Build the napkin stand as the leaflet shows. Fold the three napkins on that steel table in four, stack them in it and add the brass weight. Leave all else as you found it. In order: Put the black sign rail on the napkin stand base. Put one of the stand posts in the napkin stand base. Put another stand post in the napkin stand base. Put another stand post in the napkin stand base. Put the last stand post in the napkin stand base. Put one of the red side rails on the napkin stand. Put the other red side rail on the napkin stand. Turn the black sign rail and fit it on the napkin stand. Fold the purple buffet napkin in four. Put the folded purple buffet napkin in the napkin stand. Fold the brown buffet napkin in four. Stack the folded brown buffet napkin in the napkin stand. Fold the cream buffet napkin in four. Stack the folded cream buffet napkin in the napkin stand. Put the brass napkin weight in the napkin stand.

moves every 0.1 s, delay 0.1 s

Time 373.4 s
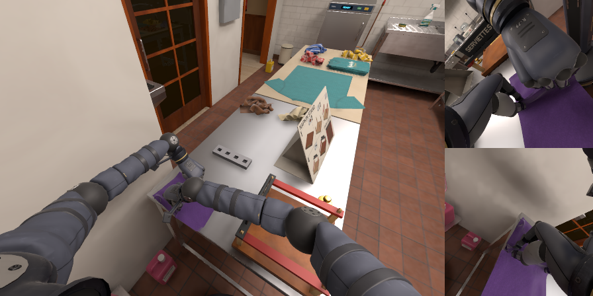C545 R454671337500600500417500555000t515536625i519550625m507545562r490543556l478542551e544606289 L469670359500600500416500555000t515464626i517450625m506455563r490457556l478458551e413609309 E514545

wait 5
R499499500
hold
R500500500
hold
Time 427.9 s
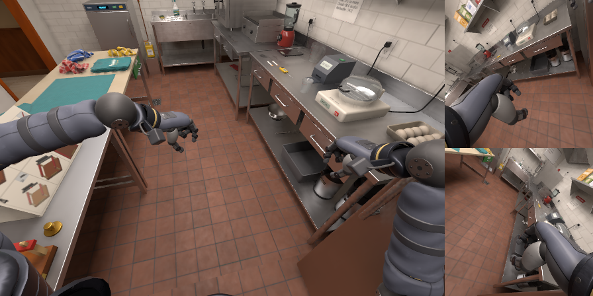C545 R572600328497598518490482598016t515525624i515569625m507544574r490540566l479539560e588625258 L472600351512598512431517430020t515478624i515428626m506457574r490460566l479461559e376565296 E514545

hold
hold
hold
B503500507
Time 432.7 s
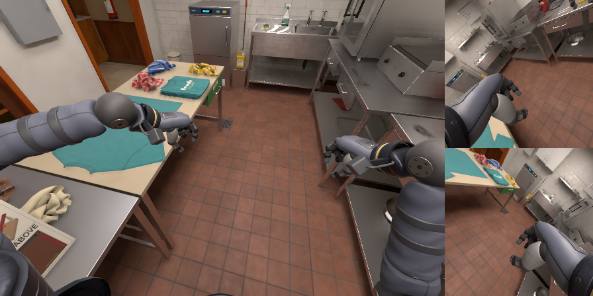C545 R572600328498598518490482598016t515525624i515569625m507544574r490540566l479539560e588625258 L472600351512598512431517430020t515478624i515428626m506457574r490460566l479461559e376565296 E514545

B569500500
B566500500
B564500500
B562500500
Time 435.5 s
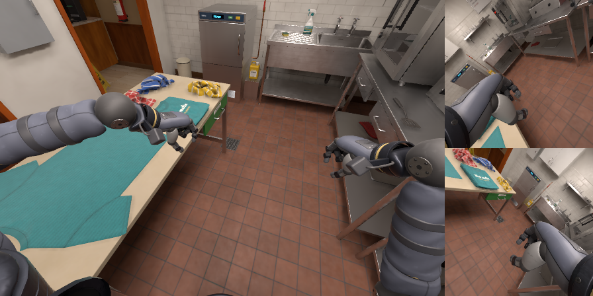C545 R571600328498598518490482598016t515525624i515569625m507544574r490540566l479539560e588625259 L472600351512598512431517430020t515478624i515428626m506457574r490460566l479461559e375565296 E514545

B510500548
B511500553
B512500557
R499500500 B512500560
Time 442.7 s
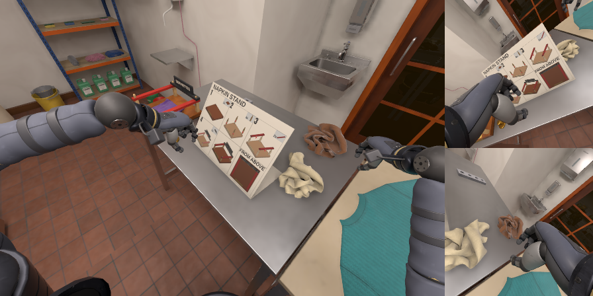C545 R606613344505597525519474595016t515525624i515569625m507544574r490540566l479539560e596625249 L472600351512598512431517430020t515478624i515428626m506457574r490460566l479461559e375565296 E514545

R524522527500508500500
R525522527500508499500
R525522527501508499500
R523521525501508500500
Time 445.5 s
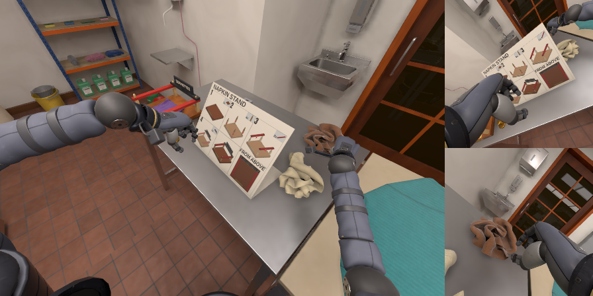C545 R616640382534582546548443566010t515529624i515565625m506544574r490540566l479539559e576627264 L472600351512598512431517430020t515478624i515428626m506457574r490460566l479461559e376565296 E514545

R505511504e506497503
R504511505e506496503
R504511505e505495503
R504511504e505495503
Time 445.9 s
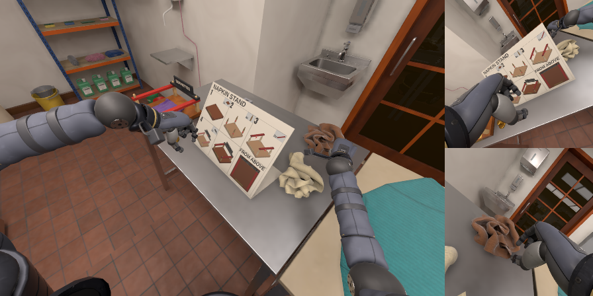C545 R618645384534582546548443567011t515528625i515565625m506544574r490540566l479539559e578625266 L472600351512598512431517430020t515478624i515428626m506457574r490460566l479461559e376565296 E514545

R503508504e505496503
R503507503e504496503
R503507503e502497504
R502507504e500497505
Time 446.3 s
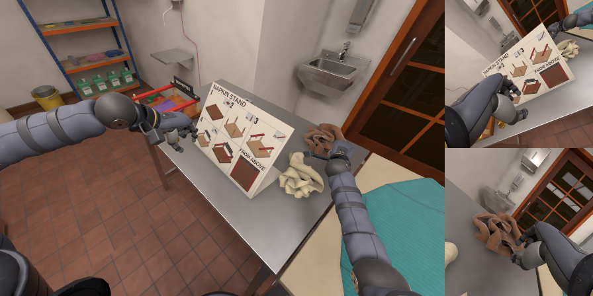C545 R620649386534582546548443566011t515528625i515565625m506544574r490540566l479539559e580623267 L472600351512598512431517430020t515478624i515428626m506457574r490460566l479461559e376565296 E514545

R502507504
R502506504
R502505503
R502503502
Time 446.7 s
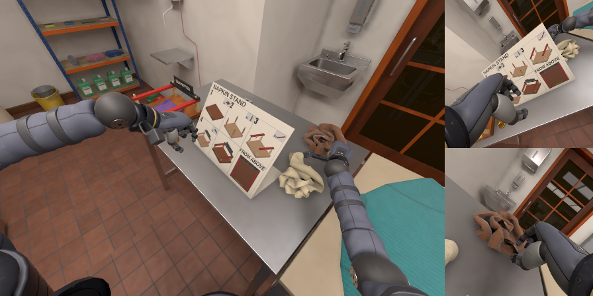C545 R621652388534582546548443567011t515528625i515565625m506544574r490540566l479539559e580622269 L472600351512598512431517430020t515478624i515428626m506457574r490460566l479461559e376565296 E514545

R501502501
hold
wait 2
Rt500506500i500495500
hold
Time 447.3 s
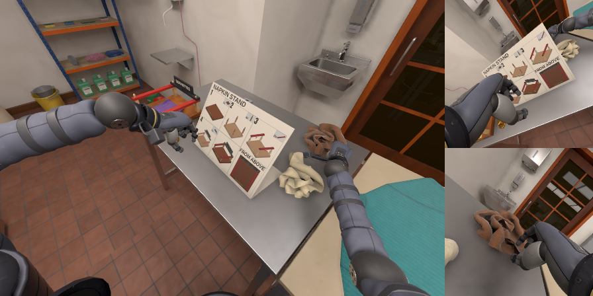C545 R621652388534582546548443566011t515528625i515565625m506544574r490540566l479539559e579621270 L472600351512598512431517430020t515478624i515428626m506457574r490460566l479461559e376565296 E514545

Rt500506500i501494500
Rt500505500i501494500
Rt500505500i501494500
Rt500505500i501494500
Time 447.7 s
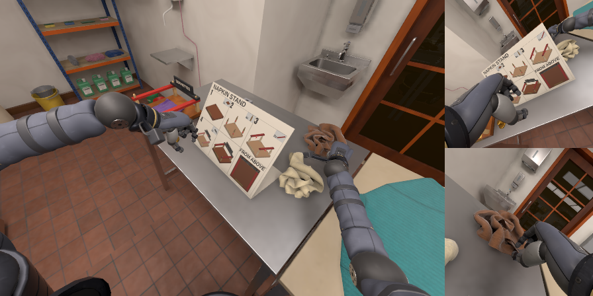C545 R621652388534582546548443566001t515535625i516558626m506544574r490540566l479539559e579621270 L472600351512598512431517430020t515478624i515428626m506457574r490460566l479461559e376565296 E514545

Rt500505500i501494500
Rt500505500i501494499
Rt500506499i501493498
Rt500507499
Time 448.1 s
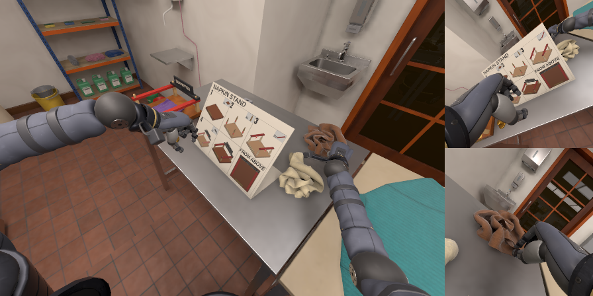C545 R621652388534582546548443566000t515539625i517553626m506544574r490540566l479539559e579621270 L472600351512598512431517430020t515478624i515428626m506457574r490460566l479461559e376565296 E514545

Rt500505499i500496499
Rt501509497i501492497m500500499r500500499l500500499
Rt501513495i502487495m500500497r500500497l500500497
Rt501514495i502486495l501500497
Rt501516495i502487495m500500497r500500497
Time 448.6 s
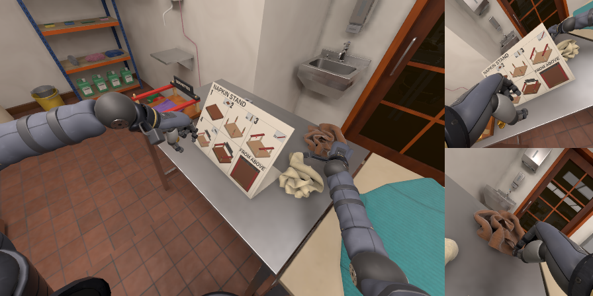C545 R621652388534582546548443566000t515539625i517550625m506544572r490540564l478539557e579621270 L472600351512598512431517430020t515478624i515428626m506457574r490460566l479461559e376565296 E514545

Rm500500497r500500497l501501498
Rm500500497l501501498
Rm500500497r500500497l500500498
Rt502515495m500500497l500500498
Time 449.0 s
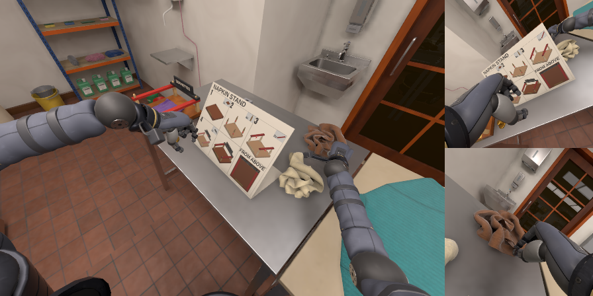C545 R621652388534582546548443566000t514541625i516552626m506544569r490540561l479540555e579621270 L472600351512598512431517430020t515478624i515428626m506457574r490460566l479461559e376565296 E514545

Rm500500497r500501497l500500498
Rm500500497l500501498
Rm500500497r500501498l500501498
Rm500501498r500501498
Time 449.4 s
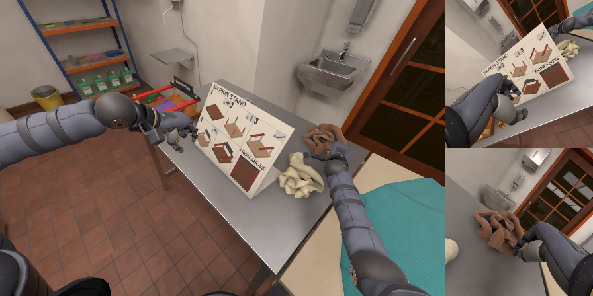C545 R621652388534582546548443566000t514541625i516552626m506544565r490541558l479541552e579621270 L472600351512598512431517430020t515478624i515428626m506457574r490460566l479461559e376565296 E514545

Rm500501498l500501499
Rr499501499
Rr499502499
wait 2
R501496500
R501493500
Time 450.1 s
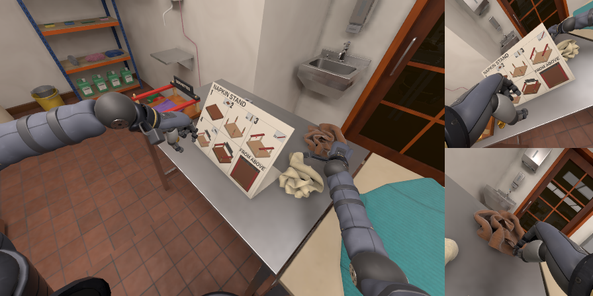C545 R621652388534582546548443566000t514541625i516552626m506545562r490543556l478542551e579621270 L472600351512598512431517430020t515478624i515428626m506457574r490460566l479461559e376565296 E514545

R500489499
R499486499
R500485500
R500484500
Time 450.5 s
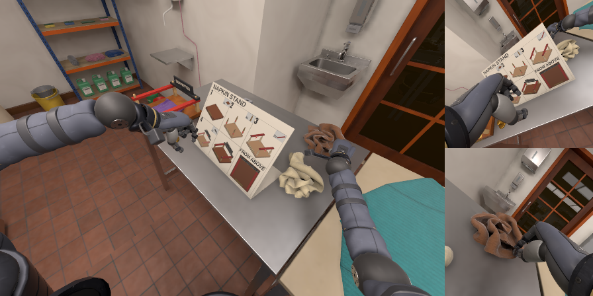C545 R621648388534582546548443566000t514541625i516552626m506545562r490543556l478542551e580621269 L472600351512598512431517430020t515478624i515428626m506457574r490460566l479461559e376565296 E514545

R500484500
R500485500
R501488500
R500491500
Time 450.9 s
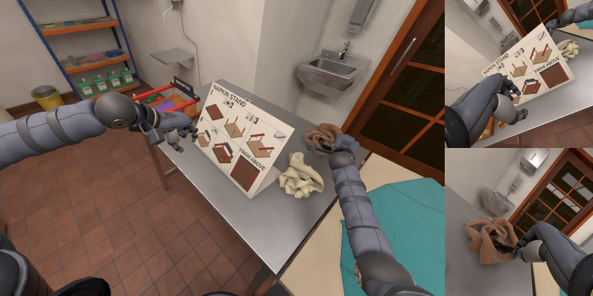C545 R621641388534582546548443567000t514541625i516552626m506545562r490543556l478542551e582621269 L472600351512598512431517430020t515478624i515428626m506457574r490460566l479461559e376565296 E514545

R500496500
hold
hold
hold
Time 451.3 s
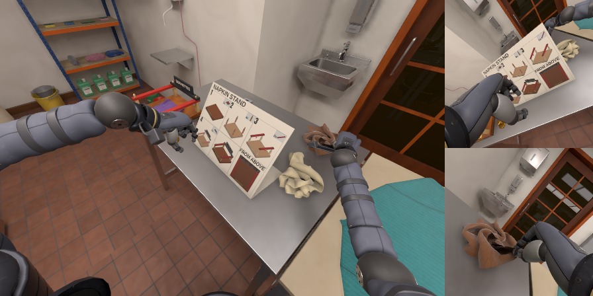C545 R621639388534582546548443567000t514541625i516552626m506545562r490543556l478542551e582620270 L472600351512598512431517430020t515478624i515428626m506457574r490460566l479461559e376565296 E514545

hold
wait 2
R500490500
R501479501499499500500
R501466502499499501500
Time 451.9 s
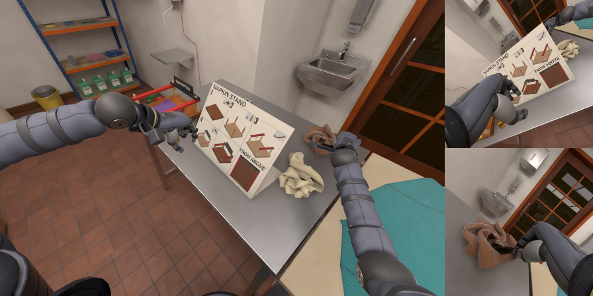C545 R621638388534582546548443567000t514541625i516552626m506545562r490543556l478542551e583620270 L472600351512598512431517430020t515478624i515428626m506457574r490460566l479461559e376565296 E514545

R502459502498499502500
R502455502498498501500e515484509
R502455502498498501500
R502455503498498501500
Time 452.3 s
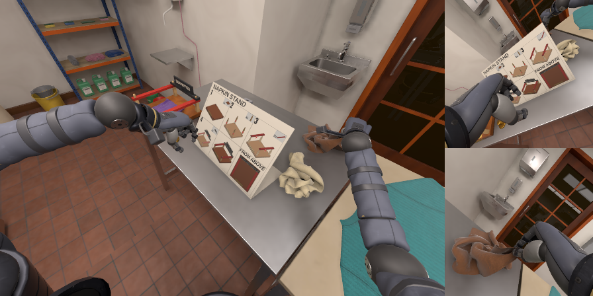C545 R622621389531584545548445569000t514541625i516552626m506545562r490543556l478542551e588615273 L472600351512598512431517430020t515478624i515428626m506457574r490460566l479461559e376565296 E514545

R502454503498498502500
R501455502498498502500
R501454502498498501500
R501454501498498501500
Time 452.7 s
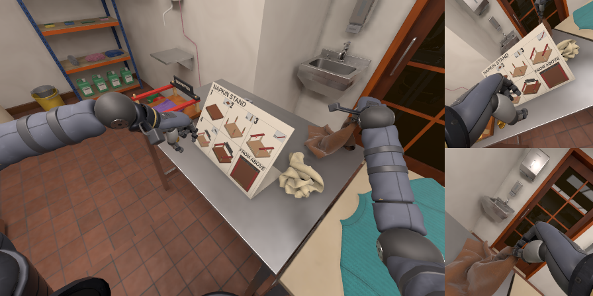C545 R622602390528586543547448572000t514541625i516552626m506545562r490543556l478542551e591606278 L472600351512598512431517430020t515478624i515428626m506457574r490460566l479461559e376565296 E514545

R501455499498497501500
R500455496499496501500
R499455494499496500500
R499455494499496500500
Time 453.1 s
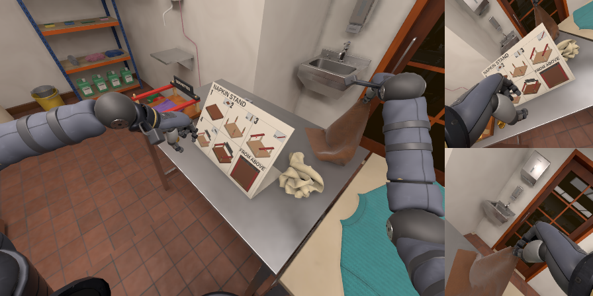C545 R622584390526587542545451575000t514541625i516552626m506545562r490543556l478542551e594596284 L472600351512598512431517430020t515478624i515428626m506457574r490460566l479461559e376565296 E514545

R499455494499495501500
R498456493499495501500
R498456493500495500500
R499455493500495500500
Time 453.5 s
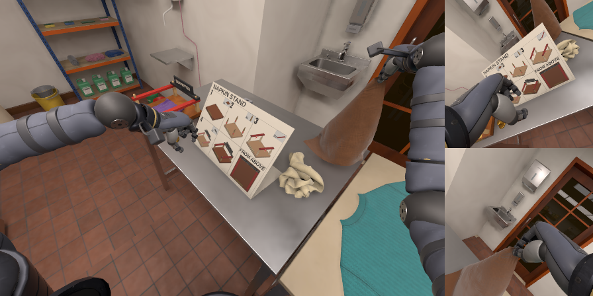C545 R621563387521588543539452579000t514541625i516552626m506545562r490543556l478542551e596585288 L472600351512598512431517430020t515478624i515428626m506457574r490460566l479461559e376565296 E514545

R499456494499496501500
R499464495499497501500
R498475496500497500500
R499488498
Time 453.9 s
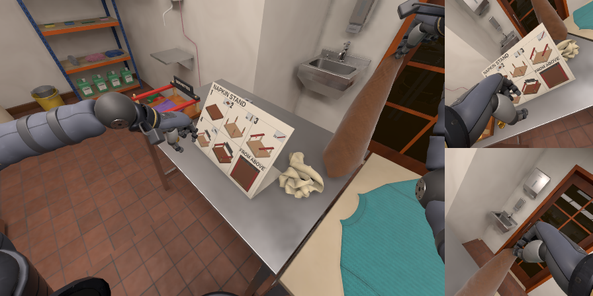C545 R621544384518588543534453581000t514541625i516552626m506545562r490543556l478542551e597573291 L472600351512598512431517430020t515478624i515428626m506457574r490460566l479461559e376565296 E514545

hold
R501500500
hold
hold
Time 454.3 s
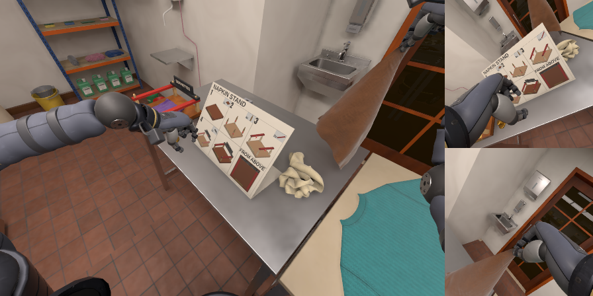C545 R620541384518588544533453582000t514541625i516552626m506545562r490543556l478542551e597570291 L472600351512598512431517430020t515478624i515428626m506457574r490460566l479461559e376565296 E514545

hold
hold
hold
R500497500e503495499 L500497500e500497500
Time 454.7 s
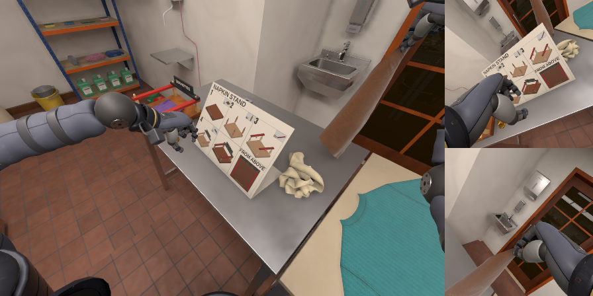C545 R621541384518588544533453582000t514541625i516552626m506545562r490543556l478542551e597571291 L472600351512598512431517430020t515478624i515428626m506457574r490460566l479461559e376565296 E514545

R500490500e503488499 L500490500e500490500
R500481499e501481500 L500482500e500482500
R499476499e499476501 L500476499e500478501
R499472499e499473501 L500473499e500477501
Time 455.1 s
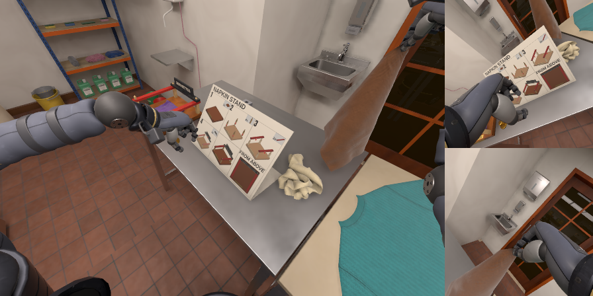C545 R621541384518588544533453582000t514541625i516552626m506545562r490543556l478542551e598570291 L472600351512598512431517430020t515478624i515428626m506457574r490460566l479461559e376565296 E514545

R500474500e500474501 L500474500e500477501
R500480500e500479500 L500480500e500480500
R501482500e500481500 L500481500e500481500
R500483500e500482500 L500482500e500480500
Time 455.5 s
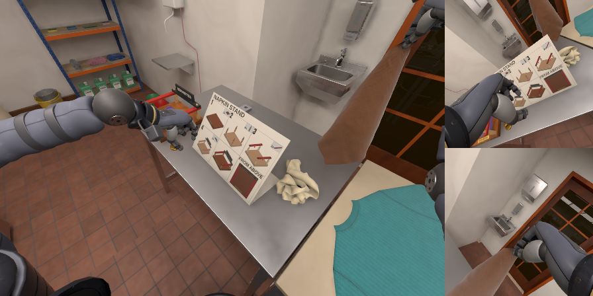C545 R620539384518588544533453582000t514541625i516552626m506545562r490543556l478542551e598568291 L472598351512598512431517430020t515478624i515428626m506457574r490460566l479461559e376564296 E514545

R500489500e500487499 L500488500e500483500
hold
hold
R500501500
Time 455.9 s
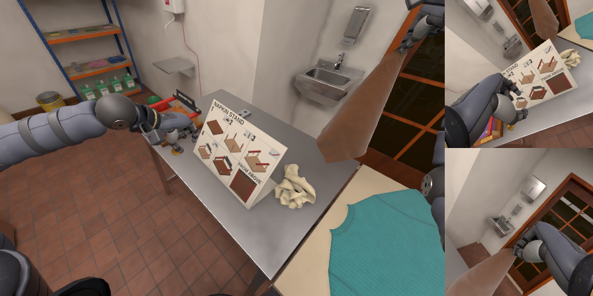C545 R621542384518588544533453582000t514541625i516552626m506545562r490543556l478542551e598571291 L472601351512598512431517430020t515478624i515428626m506457574r490460566l479461559e376566296 E514545

hold
hold
hold
hold
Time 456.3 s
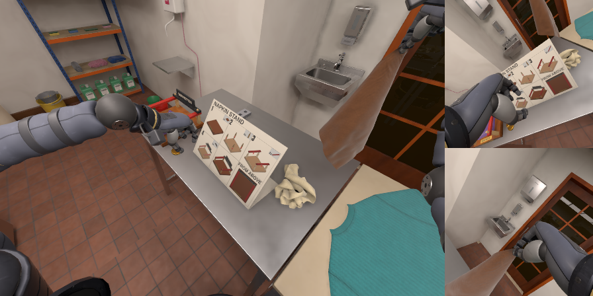C545 R621542384518588544533453582000t514541625i516552626m506545562r490543556l478542551e598571291 L472601351512598512431517430020t515478624i515428626m506457574r490460566l479461559e376566296 E514545

hold
hold
hold
hold
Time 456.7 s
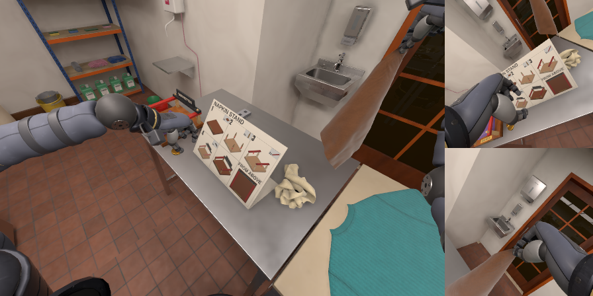C545 R621542384518588544533453582000t514541625i516552626m506545562r490543556l478542551e598571291 L472601351512598512431517430020t515478624i515428626m506457574r490460566l479461559e376566296 E514545

R496497493499499500500
R491495486499497500500
R487494478499495501500
R483493473498494501500 L500500499
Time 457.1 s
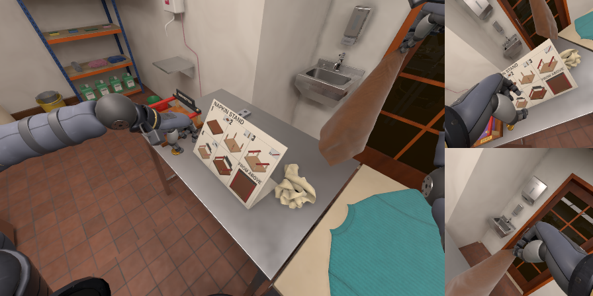C545 R619541382517588543532453583000t514541625i516552626m506545562r490543556l478542551e598572290 L472601351512598512431517430020t515478624i515428626m506457574r490460566l479461559e376566296 E514545

R482491470498493500500
R481491470498493500500
R481491470498493501500
R481491471498493501500
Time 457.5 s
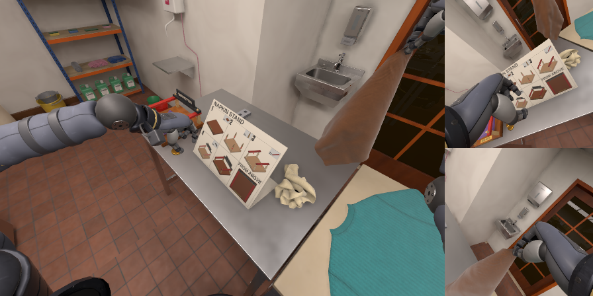C545 R611538369513589543523455586000t514541625i517552626m506545562r490543556l478542551e600575288 L472601351512598512431517430020t515478624i515428626m506457574r490460566l479461559e376566296 E514545

R480493471498493501500
R478494472498493501500
R476495473498493501500
R474497475498493500500e504498498
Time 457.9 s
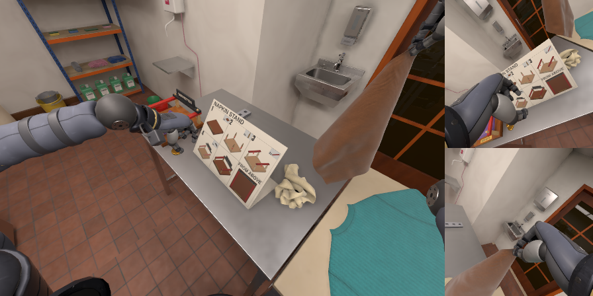C545 R601535356507590542515457589000t514541625i517552626m506545562r490543556l478542551e601576287 L472601351512598512431517430020t515478624i515428626m506457574r490460566l479461559e376566296 E514545

R473498477498493500500e512495493
R473499477498494500500e514494491
R473499477498493501500e513492491
R472499477498493501500e514490490
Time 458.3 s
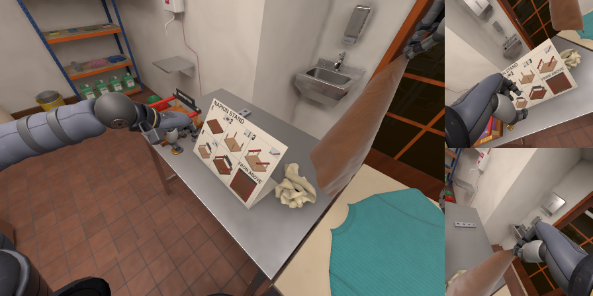C545 R590533346504591540506459591000t514541625i517552626m506545562r490543556l478542551e605574285 L472600351512598512431517430020t515478624i515428626m506457574r490460566l479461559e376566296 E514545

R472499478498493501500e515488489
R473500479498493501500e513487490
R478499482498495500500e512489491
R484499487499496500500e510491492
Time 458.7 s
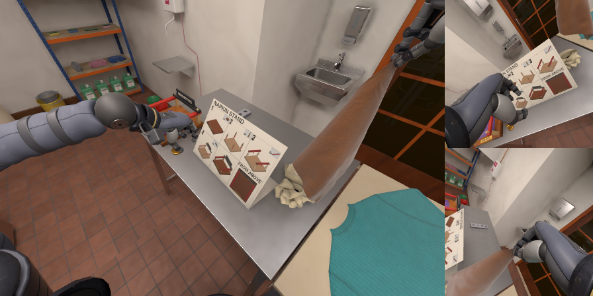C545 R577533336499592538497462592000t514541625i517552626m506545562r490543556l478542551e611569281 L472600351512598512431517430020t515478624i515428626m506457574r490460566l479461559e376566296 E514545

R492499494e506495495
R498500498
hold
hold
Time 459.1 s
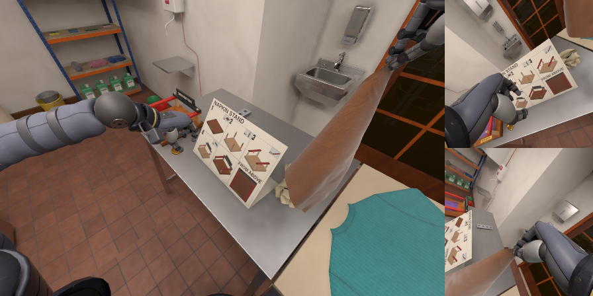C545 R573533333498593537494463592000t514541625i517552626m506545562r490543556l478542551e613566278 L472600351512598512431517430020t515478624i515428626m506457574r490460566l479461559e376566296 E514545

hold
R500500500
hold
hold
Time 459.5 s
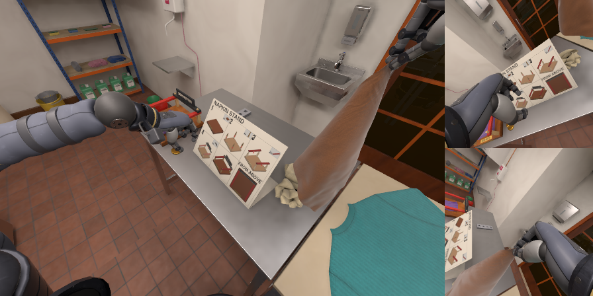C545 R573533333498593537494463593000t514541625i517552626m506545562r490543556l478542551e613566278 L472600351512598512431517430020t515478624i515428626m506457574r490460566l479461559e376566296 E514545

hold
hold
hold
hold
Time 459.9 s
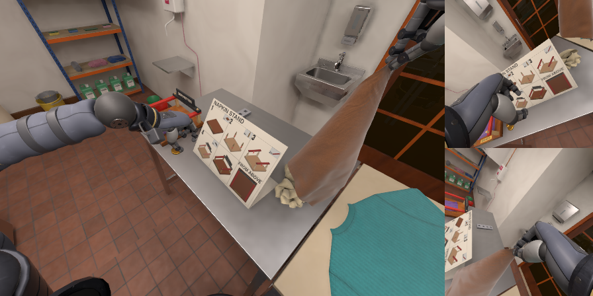C545 R573533333498593537494463593000t514541625i517552626m506545562r490543556l478542551e613566278 L472600351512598512431517430020t515478624i515428626m506457574r490460566l479461559e376566296 E514545

hold
hold
E498500
E481500
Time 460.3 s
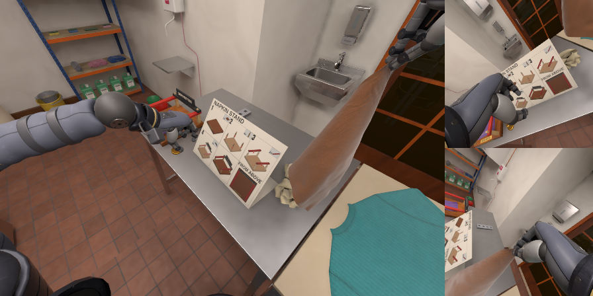C545 R573533333498593537494463593000t514541625i517552626m506545562r490543556l478542551e613566278 L472600351512598512431517430020t515478624i515428626m506457574r490460566l479461559e376566296 E514545

E452500
E422500
E405500
E408500
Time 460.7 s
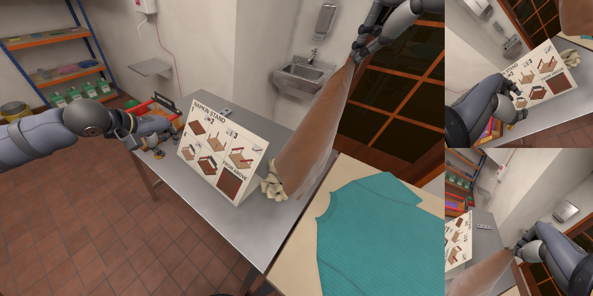C545 R556533344492593536479463590000t514541625i517552626m506545562r490543556l478542551e604566296 L453600346510598514443517420020t515478624i515428626m506457574r490460566l479461559e367566276 E505545

E432500
hold
hold
hold
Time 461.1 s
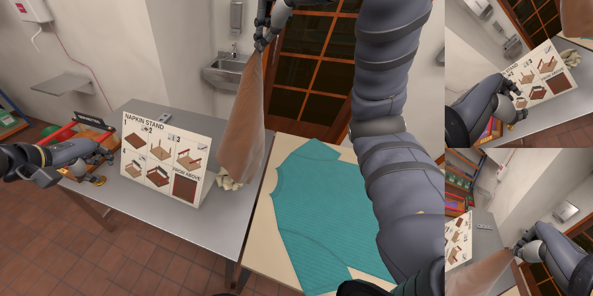C545 R516533357480593532451463579000t514541625i517552626m506545562r490543556l478542551e578566327 L419600325505598517472517406020t515478624i515428626m506457574r490460566l479461559e360566231 E486545

hold
hold
hold
hold
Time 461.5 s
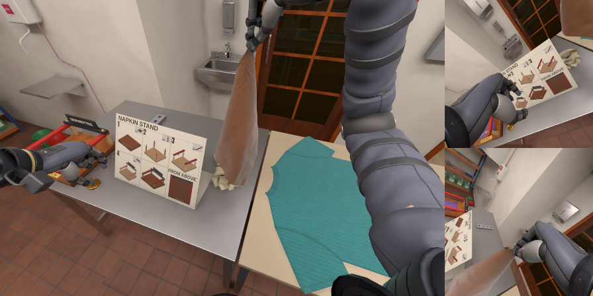C545 R514533357480593532450463578000t514541625i517552626m506545562r490543556l478542551e576566329 L417600324505598517473517405020t515478624i515428626m506457574r490460566l479461559e360566229 E485545

hold
hold
hold
hold
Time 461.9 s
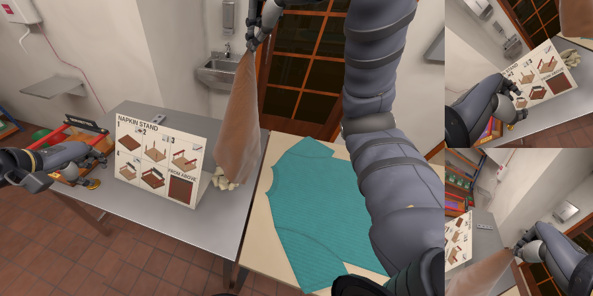C545 R514533357480593532450463578000t514541625i517552626m506545562r490543556l478542551e576566329 L417600324505598517473517405020t515478624i515428626m506457574r490460566l479461559e360566229 E485545

hold
hold
hold
hold
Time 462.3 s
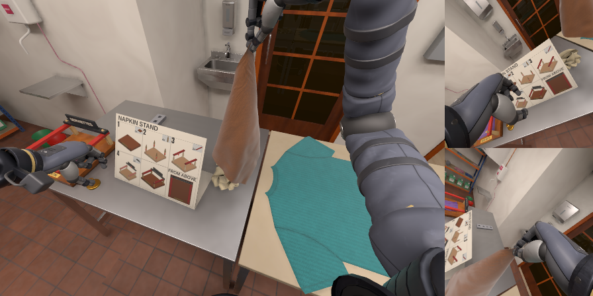C545 R514533357480593532450463578000t514541625i517552626m506545562r490543556l478542551e576566329 L417600324505598517473517405020t515478624i515428626m506457574r490460566l479461559e360566229 E485545

hold
hold
hold
hold
